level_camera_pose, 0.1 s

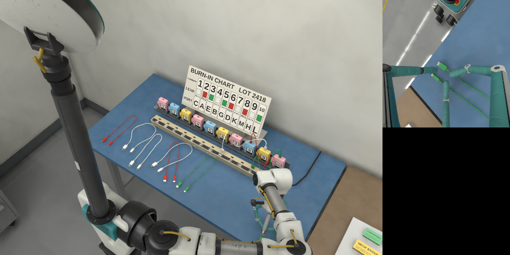R 241 1499 710, -15 94 -31, 40 34 85, 26, tips 0 -30 177, 13 7 168, -13 7 168. Base. Camera 2300, -3 75 66, 100 4 0
R560875427485594469540534585026t500500500i500500500m500500500 B500500500

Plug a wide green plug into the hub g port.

R560875427485594469540534585032t500491502i500500499m500500499
